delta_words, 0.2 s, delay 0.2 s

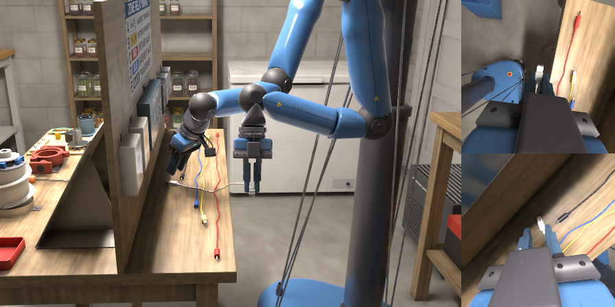R -159 536 1315, -38 89 24, 53 0 85, 29. L 56 505 1108, -1 94 -34, -100 -2 -3, 14. Base. Camera 601, 0 35 94, 100 -1 0

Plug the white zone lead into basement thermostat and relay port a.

R left 2 down 1 near 4 tipaway 0 L left 3 down 10 near 8 tipnear 1 tipright 2 close 14 B500500500
